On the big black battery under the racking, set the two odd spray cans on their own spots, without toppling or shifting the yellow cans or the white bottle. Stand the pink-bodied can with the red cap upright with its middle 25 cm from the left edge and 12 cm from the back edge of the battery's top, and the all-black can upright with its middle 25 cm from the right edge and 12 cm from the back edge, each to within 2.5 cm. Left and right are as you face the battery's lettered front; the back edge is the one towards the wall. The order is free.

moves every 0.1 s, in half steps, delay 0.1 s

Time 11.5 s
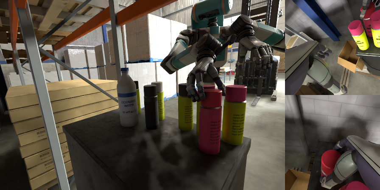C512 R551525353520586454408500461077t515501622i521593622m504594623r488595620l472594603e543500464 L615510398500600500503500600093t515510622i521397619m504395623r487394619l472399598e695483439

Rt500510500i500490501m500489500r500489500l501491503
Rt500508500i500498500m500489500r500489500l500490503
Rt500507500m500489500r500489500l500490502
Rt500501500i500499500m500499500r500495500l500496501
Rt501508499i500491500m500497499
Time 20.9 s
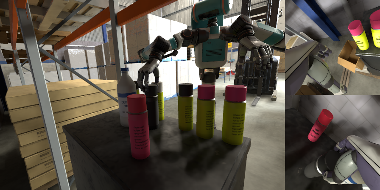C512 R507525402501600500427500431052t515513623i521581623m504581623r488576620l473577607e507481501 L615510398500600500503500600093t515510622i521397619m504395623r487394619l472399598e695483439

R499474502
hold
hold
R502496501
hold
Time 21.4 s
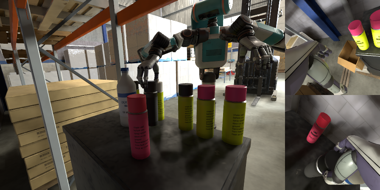C512 R507521402500600500427500431052t515514623i521581623m503581623r488573620l472574608e507480501 L615510398500600500503500600093t515510622i521397619m504395623r487394619l472399598e695483439

R496496494
R482496481
R466496468500502500500
R453496457
R441496456500502500500
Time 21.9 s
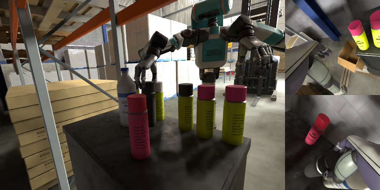C512 R501521397500600500427500432052t515514623i521581623m503581623r488573620l472574608e510482495 L615510398500600500503500600093t515510622i521397619m504395623r487394619l472399598e695483439

R427494463500504500500
R417494474500504500500
R412494487500504500500
R409496497500504500500
R410496502500504500500
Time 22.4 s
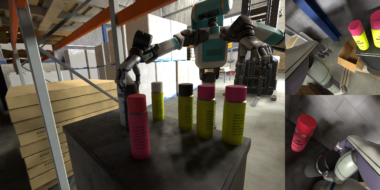C512 R480521389502600501425502434052t515514623i521581623m503581623r488573620l472574608e514481485 L615510398500600500503500600093t515510622i521397619m504395623r487394619l472399598e695483439

R410494506499504502500
R410494515499504502500
R419496530500504500500
R429496543500504500500
R441500548
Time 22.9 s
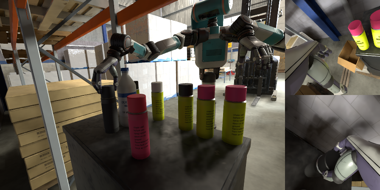C512 R457522393503600502422503437052t515514623i521581623m503581623r488573620l472574608e515477480 L615510398500600500503500600093t515510622i521397619m504395623r487394619l472399598e695483439

R457510542499502502500
R474516528
R487516514
R496512505
R501504503
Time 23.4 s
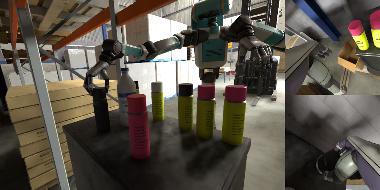C512 R448526401502600501422503438052t515514623i521581623m503581623r488573620l472574608e513477483 L615510398500600500503500600093t515510622i521397619m504395623r487394619l472399598e695483439

hold
hold
Rt501533490
Rt500517497i500488499m501493499
Rt501500500i501500500m500499500
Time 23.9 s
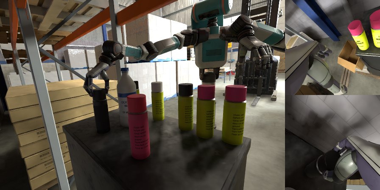C512 R448526401502600501422502438052t515514623i521581623m503581623r488573620l472574608e513477483 L615510398500600500503500600093t515510622i521397619m504395623r487394619l472399598e695483439

Rt500499500i500501500m500501500r500501500l500501500
R500498500
Rt500500499i499501500m500501500r500502500l500502500
Rt500499500m500501500r500502500l500502500
Rt500495500i500504500m500505500r500505500l500505499
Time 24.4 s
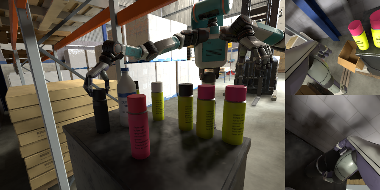C512 R448526401502600501422502438056t515512623i521583623m503583623r488574620l473575608e513477483 L615510398500600500503500600093t515510622i521397619m504395623r487394619l472399598e695483439

Rt500491499i500509499m501508499r500511500l500509498
R502492501t500491499i500511498m501511499r500517500l500513497
R502480501t500492499i500512497m501510499r500516499l500514496
R499460502t500492500i500510497m500510500r500512499l500509497
R501438503t500491501i500508498m500510501r500511500l499510495
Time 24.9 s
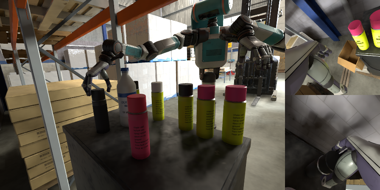C512 R448523401502600501422502438081t515500622i521597621m504596622r488593620l473591603e513476483 L615510398500600500503500600093t515510622i521397619m504395623r487394619l472399598e695483439

R507426514t500491501m500508501r500511500l500508496e479474528
R519422537t500494500l499507496
R531432564
R542450584499502497500
R546466588499500497500
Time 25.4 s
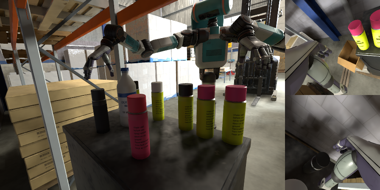C512 R452504411501600501421502438093t515490622i521603619m504605623r488605619l472601599e503468504 L615510398500600500503500600093t515510622i521397619m504395623r487394619l472399598e695483439

R547472582
R543478567
R533484549
R519490532
R507496514501500498500
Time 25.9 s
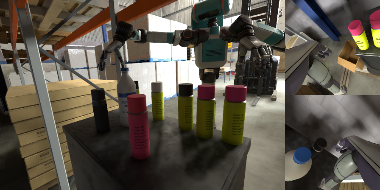C512 R463498429502600501422502438093t515490622i521603619m504605623r488605619l471601598e501441525 L615510398500600500503500600093t515510622i521397619m504395623r487394619l472399598e695483439

hold
hold
hold
hold
hold
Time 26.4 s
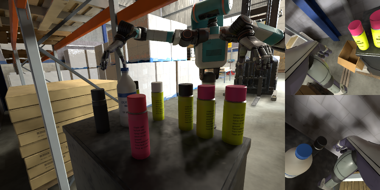C512 R463498430502600501422503438093t515490622i521603619m504605623r488605619l471601598e501441525 L615510398500600500503500600093t515510622i521397619m504395623r487394619l472399598e695483439

hold
hold
hold
hold
hold
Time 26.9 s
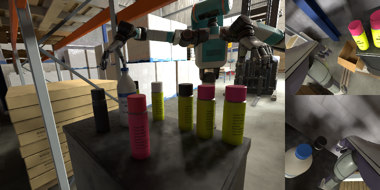C512 R463498430502600501422503438093t515490622i521603619m504605623r488605619l471601598e501441525 L615510398500600500503500600093t515510622i521397619m504395623r487394619l472399598e695483439

hold
hold
hold
hold
hold
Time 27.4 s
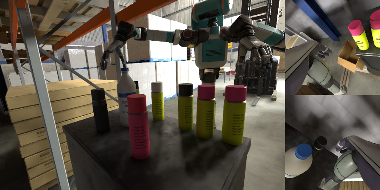C512 R463498430502600501422503438093t515490622i521603619m504605623r488605619l471601598e501441525 L615510398500600500503500600093t515510622i521397619m504395623r487394619l472399598e695483439

done
